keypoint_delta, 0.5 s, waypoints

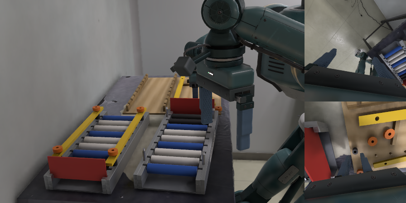R 146 528 1426, 0 100 0, 7 0 100, 30. L 110 280 598, 1 100 0, -37 0 93, 110. Base. Camera 590, -2 35 94, 100 6 0

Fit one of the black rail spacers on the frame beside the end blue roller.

R492534502
